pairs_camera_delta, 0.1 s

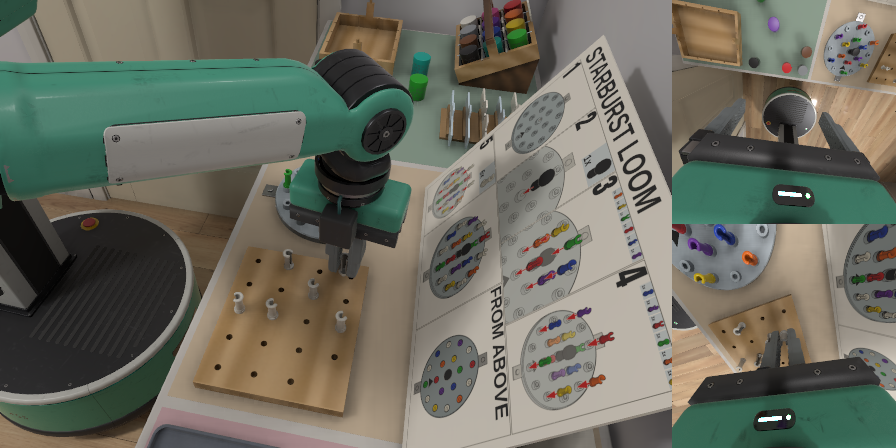R 10 43 551, -4 68 74, 94 27 -20, 11. L -53 -418 635, -4 68 73, -22 71 -67, 110. Camera 1302, 4 -68 -73

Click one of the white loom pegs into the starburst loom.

R: position x=-13 y=-47 z=+28 rotation rx=+0.2 ry=-2.8 rz=-2.9 grip=-11 | L: position x=+0 y=+0 z=+0 rotation rx=+0.0 ry=+0.0 rz=+0.0
